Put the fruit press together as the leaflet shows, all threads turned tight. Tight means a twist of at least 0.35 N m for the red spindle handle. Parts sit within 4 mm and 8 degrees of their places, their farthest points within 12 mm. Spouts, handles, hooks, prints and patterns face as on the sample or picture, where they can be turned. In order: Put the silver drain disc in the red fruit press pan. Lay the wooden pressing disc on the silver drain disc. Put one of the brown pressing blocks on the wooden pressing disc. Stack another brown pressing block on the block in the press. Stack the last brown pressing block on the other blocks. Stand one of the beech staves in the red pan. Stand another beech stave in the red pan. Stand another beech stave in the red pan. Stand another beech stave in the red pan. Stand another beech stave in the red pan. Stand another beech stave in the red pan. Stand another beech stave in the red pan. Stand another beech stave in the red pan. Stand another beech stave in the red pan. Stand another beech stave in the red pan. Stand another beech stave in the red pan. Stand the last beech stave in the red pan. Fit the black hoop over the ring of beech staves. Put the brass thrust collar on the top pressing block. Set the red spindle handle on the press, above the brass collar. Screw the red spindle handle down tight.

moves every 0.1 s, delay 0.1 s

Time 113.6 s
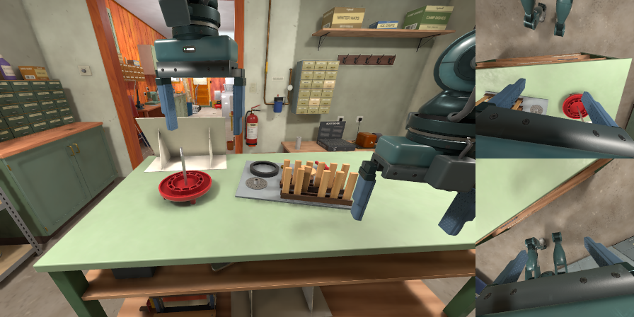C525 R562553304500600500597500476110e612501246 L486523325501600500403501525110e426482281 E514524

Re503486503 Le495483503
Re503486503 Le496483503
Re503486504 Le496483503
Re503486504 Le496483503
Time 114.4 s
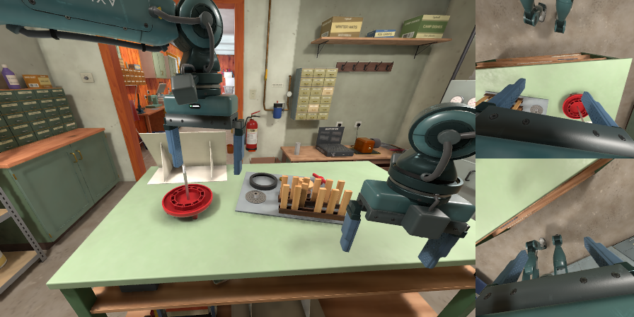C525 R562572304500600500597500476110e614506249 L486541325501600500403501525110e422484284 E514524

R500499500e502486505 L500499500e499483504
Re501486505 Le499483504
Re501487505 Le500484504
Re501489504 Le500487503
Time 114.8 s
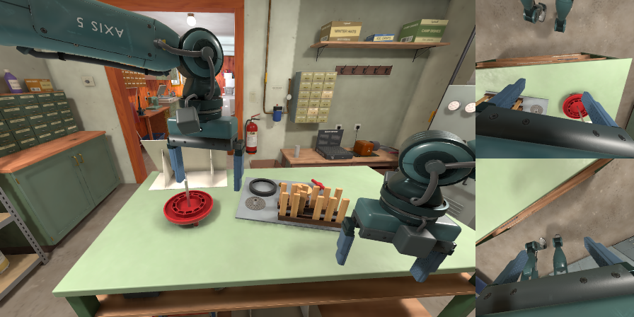C525 R562580303500600500597500476110e615509252 L486550325501600500403501525110e422486286 E514524

Re500492503 Le500490503
R500499500e500493502 Le500492502
Re500495502 L500499500
hold
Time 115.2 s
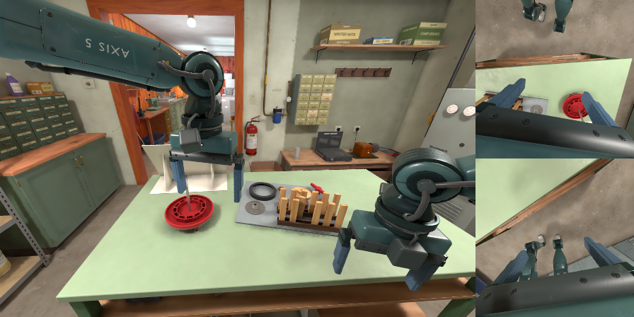C525 R562586304500600500597500476110e615511253 L486556325501600500403501524110e422486287 E514524

hold
hold
hold
B501499499
B506496492
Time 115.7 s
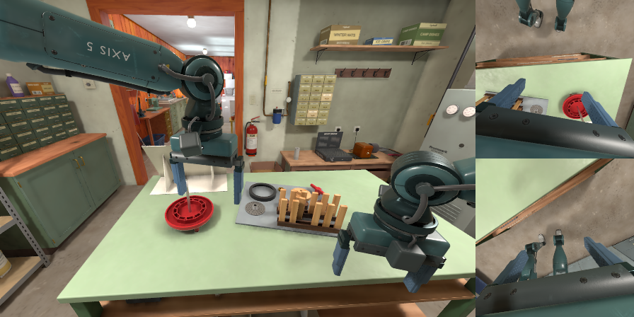C525 R562587304500600500597500476110e615511254 L486556325501600500403501524110e422487287 E514524

B515490482
L502500501 B525483471
B533477461
B539472452
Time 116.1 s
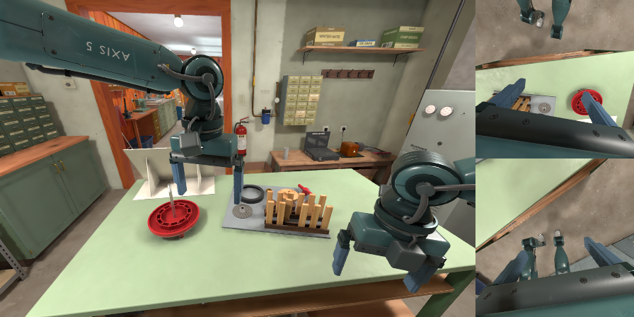C525 R562587304500600500597500476110e614511254 L486556325501600501403501525110e419487284 E514524

B544468446
B548465442
B549463439
B550463438
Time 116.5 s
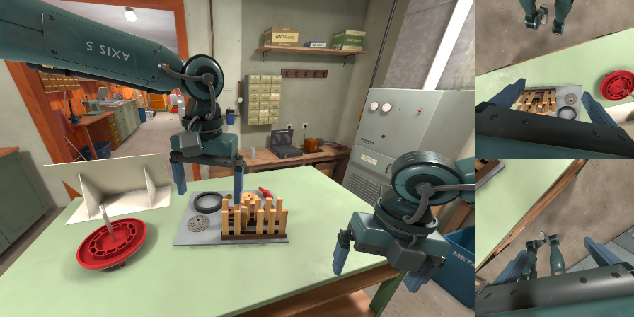C525 R562587304500600500597500476110e612511254 L486556325501600500403501525110e418486283 E514524

B548464440
B545467445
B540471451
B534476458
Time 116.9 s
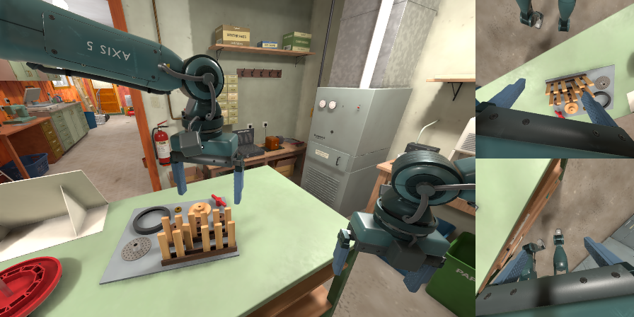C525 R562587303499600500597501476110e612511254 L486556325501600500403501524110e418486283 E514524

B526481468
B518487478
B509494489
hold
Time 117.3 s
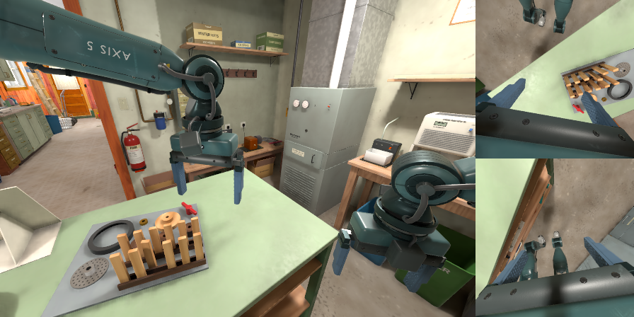C525 R562587303499600500597501476110e614511253 L486556324500600500403500524110e421486286 E514524

hold
hold
hold
hold
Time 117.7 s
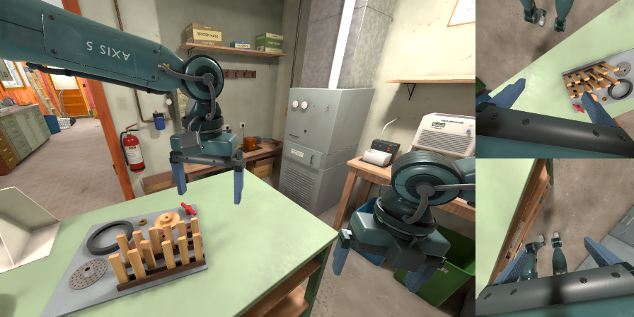C525 R562587304500600500597500476110e615511254 L486556325501600500403501525110e422486287 E514524

hold
hold
E509502
E533508
E566516
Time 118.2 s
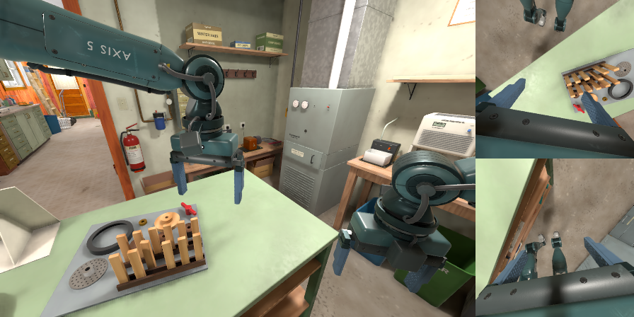C525 R563587303500600500597500476110e616511253 L487556325501600500403501525110e422486288 E515524

E598523
E619528
E626530
E617528
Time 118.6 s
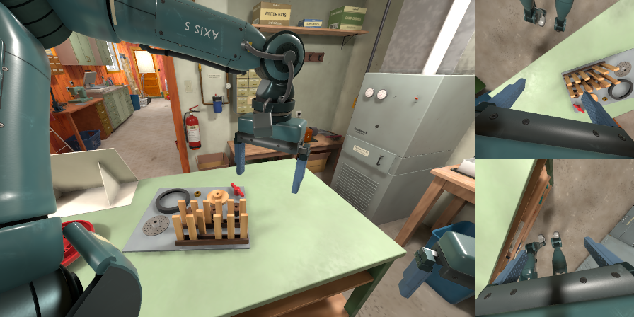C530 R585585276500600500582500443110e617509210 L522554323501600500418501558110e448485311 E535529

E593522
E558513
hold
hold
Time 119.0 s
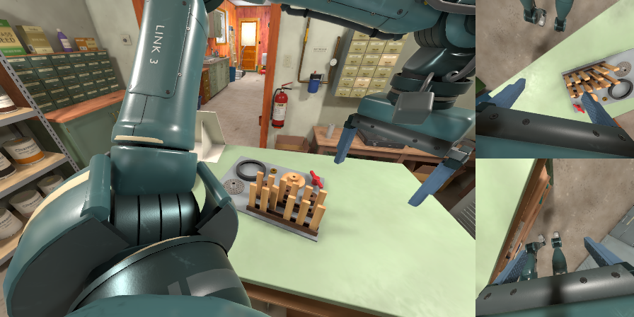C536 R597583236500600500550500413110e598507163 L560552306501600500451501587110e488482326 E561535

hold
hold
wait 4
L501502501499498499500
L502503501497496498500e499507509
